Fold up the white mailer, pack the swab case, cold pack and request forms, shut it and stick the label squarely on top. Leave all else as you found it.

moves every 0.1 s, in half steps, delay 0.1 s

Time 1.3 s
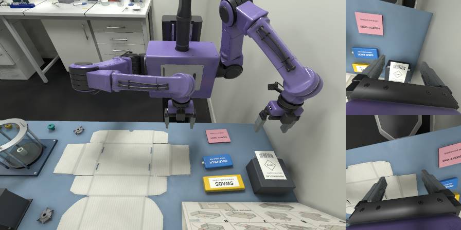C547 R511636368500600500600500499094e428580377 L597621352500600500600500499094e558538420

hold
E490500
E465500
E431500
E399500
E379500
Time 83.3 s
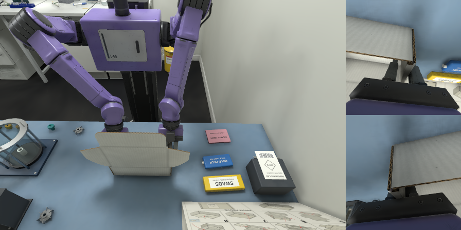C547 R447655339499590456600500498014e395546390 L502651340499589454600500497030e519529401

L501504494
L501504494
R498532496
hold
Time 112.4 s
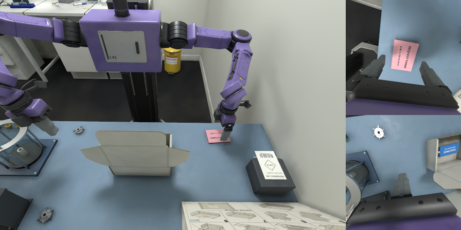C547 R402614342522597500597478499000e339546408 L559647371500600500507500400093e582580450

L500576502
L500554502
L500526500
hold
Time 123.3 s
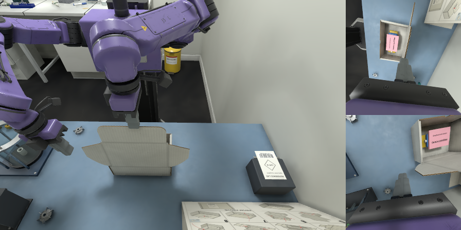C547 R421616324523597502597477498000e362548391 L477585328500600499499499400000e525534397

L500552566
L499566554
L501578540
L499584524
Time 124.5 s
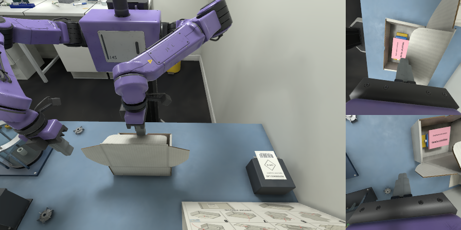C547 R421616324523597502597477498000e362548391 L477612338500600500498500400000e535540396

L500536446
L500520464
L509510493
L534502536e548492522
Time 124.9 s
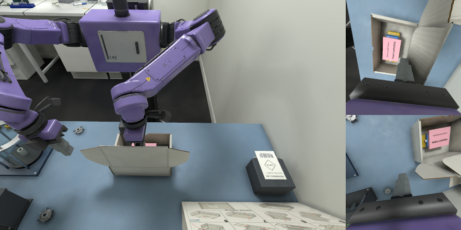C547 R421616324523597502597477498000e362548391 L477619329500600500498500400000e530545392

L562498570500498500500e585482544
L584496587500490502500
L595492584504478502500
L595492568508456503500
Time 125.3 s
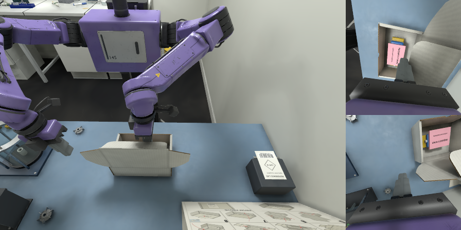C547 R421616324523597502597477498000e362548391 L485619337500600500500500400000e540543397

L591492549511436505500
L589492529513422506500e556494551
L591490515515416506500e547500544
L592490505515416506500e542504539
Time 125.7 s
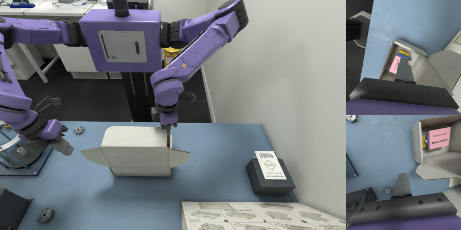C547 R421616324523597502597477498000e362548391 L498618346498600503523503403000e553541407

L593490501513416506500
L591490499513416506500
L590490493513416506500
L585490480513416506500
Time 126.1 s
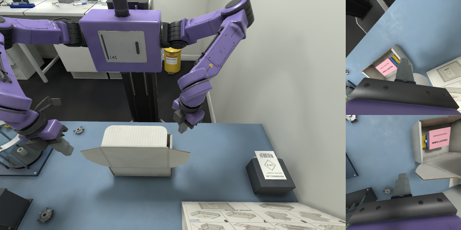C547 R421616324523597502597477498000e362548391 L515617347490599508569513429000e559541414

L575492461513418506500e502504500
L554496440513418506500e483506474
L532498419513422506500e464510451
L510502400510438503500e442516427
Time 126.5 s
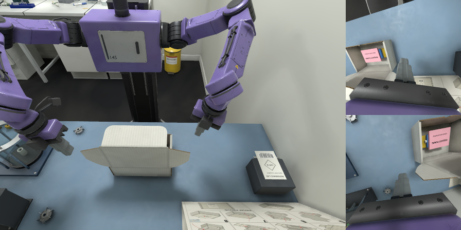C547 R421616324523597502597477498000e362548391 L528615342482598509593520470000e561541415

L496502397506458503500
L491502424
L493502459
L497502488498498500500
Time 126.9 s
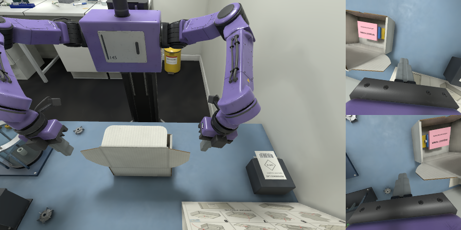C547 R421616324523597502597477498000e362548391 L529615326478597509597522500000e551544403

L500500500
hold
L498500500
R523500493498500500500 L480500485492500499500
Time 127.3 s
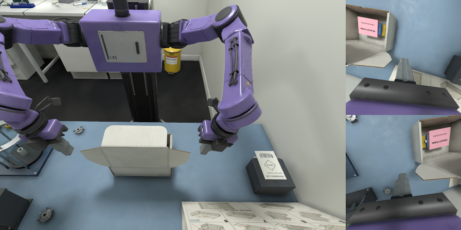C547 R421616324523597502597477498000e362548391 L529616325478597508597522501000e550545402

R556500485496500502500e540508483 L455500468482500500500
R568500484494500501500 L448500466478500501500
R556500489 L456500477
R532502506502500498500 L475502503498500500500
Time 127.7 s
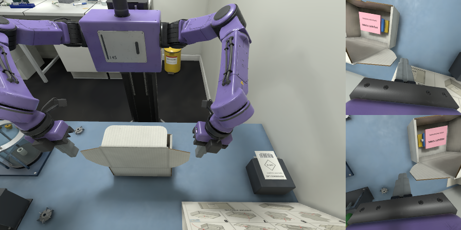C547 R427616322522597501597478499000e367549389 L524616321478597501597522499000e549544402

R513500524508500499500 L486500529512500499500
R509502543520500498500 L490500549526500499500
R514504554532500500500 L487502559536502500500
R525506561544500499500 L476504564546500502500
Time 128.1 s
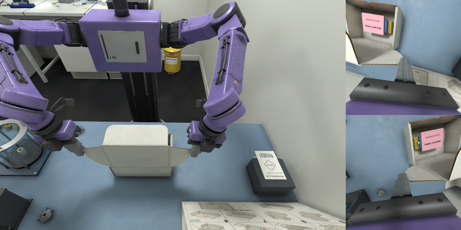C547 R431616324522597502597478498000e369549389 L521616323478598502598522499000e548543402

R537506565553500498500 L466506564552500500500
R551508563553500496500 L450508563554500500500
R562510556549500498500 L437508555550500500500
R572510541538500499500 L427510542538500501500e457520469
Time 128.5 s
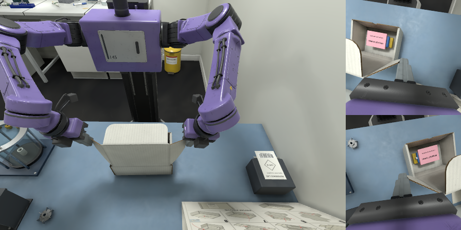C547 R434616333522594525598479493000e375552386 L518616333478594525598521505000e543544398

R579508528526500499500 L422508529526500501500
R565514526514500498500 L436514527514500502500
R543524531506500499500e513514495 L462522532
R516534534500500500500 L484532536500500502500
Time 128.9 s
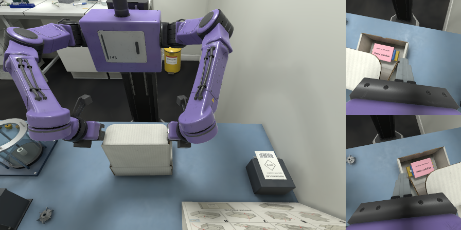C547 R447618340523587544597480489000e387557384 L505618340479587545598519509000e536546394

R504540535494500499500 L496538536494500501500
R500548532480500500500 L498546532480500502500
R500560530466500502500 L503554529464500500500
R499568524453500502500e439460521 L503564523452500500500
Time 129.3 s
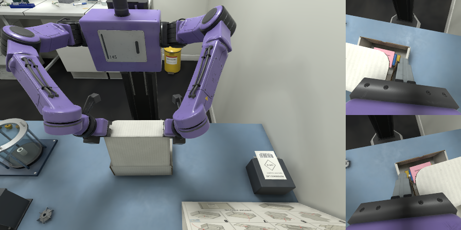C547 R449622346523588540597479490000e382556384 L503622346478588542598521508000e540544396

R500570518449500502500e449462522 L504566517448500500500
R484562512454498513500e473460521 L517558512451502490500
R465550510460498527500 L534544506456504477500
R459542507460500531500 L538538505457502473500e504462533
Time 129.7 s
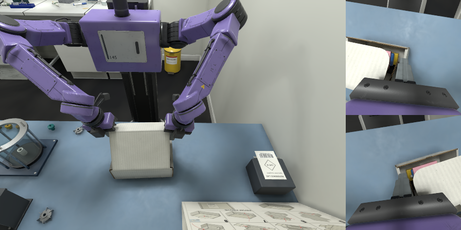C547 R449632350522597514597478496000e373549388 L504632350479597515598521502000e551540406

R469544504459500523500 L528540503456500479500e503468529
R484548500456500511500 L512544501455500491500e501474522
R494546499457500503500 L504544498456500497500e490474515
R498534498468500500500 L500532498466502500500
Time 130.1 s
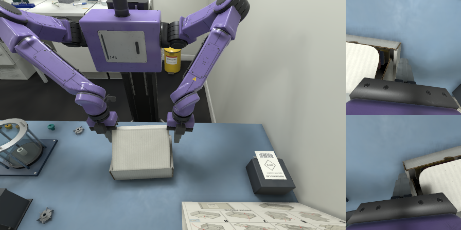C547 R444639351508599490600491500000e377540391 L509639350492599491600508498000e551534411

hold
R500492498508500499500 L500492498508500501500
R500464500536500500500 L502466500536500498500
R498442498559500499500 L500442496561498499500
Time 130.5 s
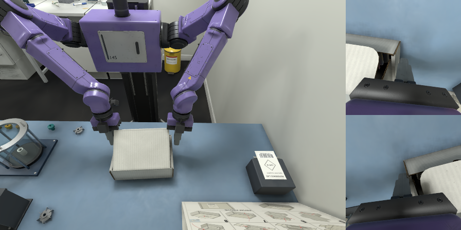C547 R443643350508597476600492501000e381536393 L509642350491597477600508496000e550532412

R499432494571500498500e477560471 L499432494572500501500
R483424494561498497500e480542481 L511422493560502501500
R460418495e468510500 L533416496
R456430501 L540428499516502502500
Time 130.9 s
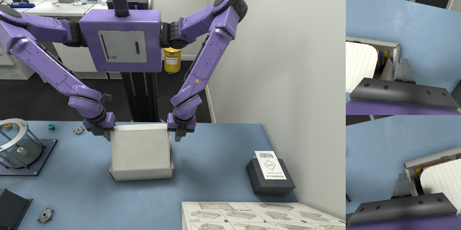C547 R443633350508599510600492497000e376544390 L510633349492599511600508500000e548535407

L532452504
hold
R498498500
hold
